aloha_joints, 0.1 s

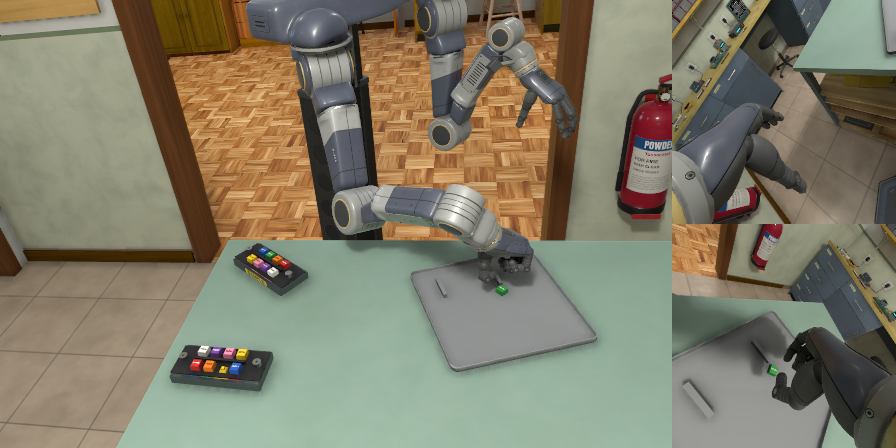R joints 31 40 -20 72 51 -103 -74, 517 -240 48, -1 0 -100, 27 96 0, 9, tips 17 29 107, 18 64 108, 7 43 74, -10 40 66, -21 39 59. L joints -23 12 26 138 -3 -111 -6, 371 201 138, 0 0 -100, -100 0 0, 96, tips 15 12 123, 21 -106 124, 4 -106 125, -13 -107 122, -28 -104 102. Torso joints 558. Base. Camera 940 -1014 775, -62 56 -55, 72 68 -12
[-0.403, 0.202, 0.460, 2.407, -0.047, -1.941, -0.111, 1.00, 0.015, 0.012, 0.123, 0.021, -0.106, 0.124, 0.004, -0.106, 0.125, -0.013, -0.107, 0.122, -0.028, -0.104, 0.102, 0.536, 0.694, -0.343, 1.262, 0.896, -1.802, -1.291, 0.10, 0.017, 0.029, 0.107, 0.018, 0.064, 0.108, 0.007, 0.043, 0.074, -0.010, 0.040, 0.066, -0.021, 0.039, 0.059, 0.558, 0.000, 0.000, 0.000]

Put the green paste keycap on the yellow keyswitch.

[-0.403, 0.202, 0.460, 2.408, -0.047, -1.942, -0.110, 1.00, 0.015, 0.012, 0.123, 0.021, -0.106, 0.124, 0.004, -0.106, 0.125, -0.013, -0.107, 0.122, -0.028, -0.104, 0.102, 0.516, 0.701, -0.357, 1.191, 0.907, -1.776, -1.374, 0.10, 0.018, 0.029, 0.107, 0.018, 0.064, 0.108, 0.007, 0.043, 0.074, -0.010, 0.040, 0.066, -0.021, 0.039, 0.059, 0.558, 0.000, 0.000, 0.000]
